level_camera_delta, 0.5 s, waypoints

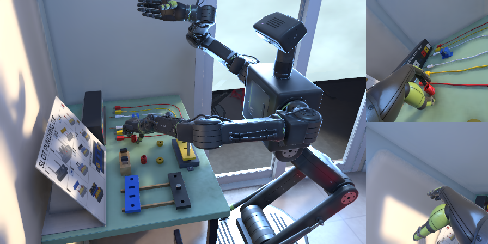R -115 251 1210, -72 -17 -67, -68 -2 73, 96, tips 15 -12 123, 21 106 124, 4 106 125, -13 107 122, -28 104 102. L -211 791 1163, -24 94 24, 68 34 -65, 36, tips 16 -20 125, 24 -71 126, 6 -70 125, -10 -40 66, -21 -39 60. Camera 815, 0 52 85, 100 0 0

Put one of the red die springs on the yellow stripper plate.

R500500500 L500501500500500500481t499490500i500512500m500510500r500500500l500500500
